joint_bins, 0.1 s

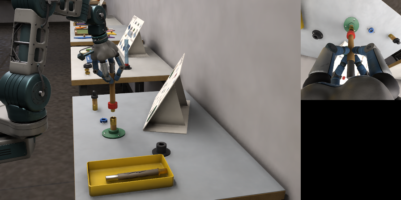R joints 55 -97 9 101 13 55 -28, 499 106 252, 26 6 -96, 50 84 19, 17, tips 0 -18 156, 18 0 156, 0 18 156, -18 0 155. Torso joints 546. Base. Camera 106 -1155 642, 38 86 -35, 91 -40 1

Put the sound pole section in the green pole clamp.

128 128 129 130 128 126 128 4 128 128 128 128 128 128 128 128 128 128 128 128 128 128 128 128
